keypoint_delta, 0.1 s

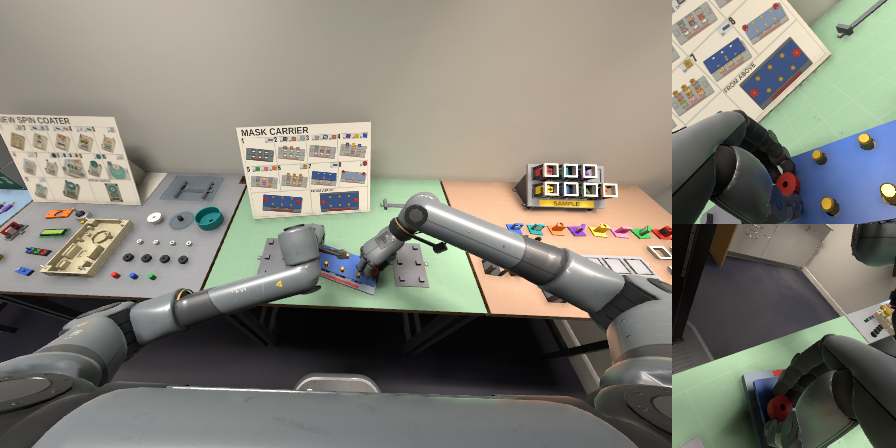R 111 574 292, 0 100 0, -92 0 -40, 24, tips 16 27 123, 25 67 124, 6 67 125, -13 40 67. L -55 573 353, 0 100 -1, -4 -1 -100, 22, tips 17 -28 124, 25 -66 125, 6 -67 125, -13 -40 66. Base. Camera 620, 0 78 62, 100 0 0

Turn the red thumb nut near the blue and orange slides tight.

R500500499485500486515500514t502514496i500494498m500494497r500500497 L499500500494500519506500481t501489497i500506498m500505498r500500497 B500500500
